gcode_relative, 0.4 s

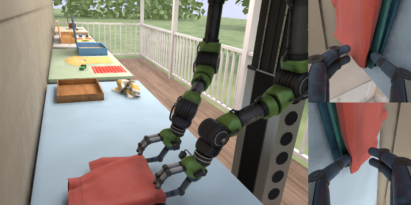R 471 51 66, 86 0 -51, 51 0 86, 34, tips 0 -26 145, 12 24 146, -12 25 146. L 469 251 65, 86 0 -50, -50 0 -86, 38, tips 0 30 146, 12 -25 146, -12 -25 147. Base. Camera 729 900 598, -30 -89 -34, -95 31 4

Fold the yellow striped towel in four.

T1 G91 G1 X-17.1 Y-0.2 Z1.1 A0.0 B0.0 C0.0 S33.1
T2 G91 G1 X-16.2 Y0.1 Z0.5 A0.0 B0.0 C0.0 S33.8
T2 M100 (thumb) 0.0 -5.7 -0.5
